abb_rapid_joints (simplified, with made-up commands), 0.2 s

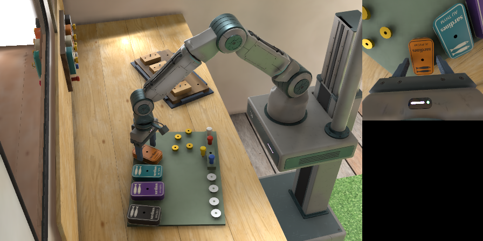R joints -12 42 -9 91 8 47 44, 629 55 40, -1 0 -100, 69 72 -1, 72. Torso joints 488. Base. Camera 767 1180 1174, -17 -73 -66, -97 24 -1
MoveAbsJ [-11.8,41.8,-9.0,91.5,8.0,47.1,43.6], v10, fine, tool0;
g_MoveTo 72.3;
Set_torso [488.0];
Set_base [0.0,0.0,0.0];

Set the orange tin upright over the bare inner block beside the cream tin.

MoveAbsJ [-11.7,43.0,-8.8,91.8,8.2,45.4,43.5], v80, fine, tool0;
Set_base [-0.1,0.0,0.0];
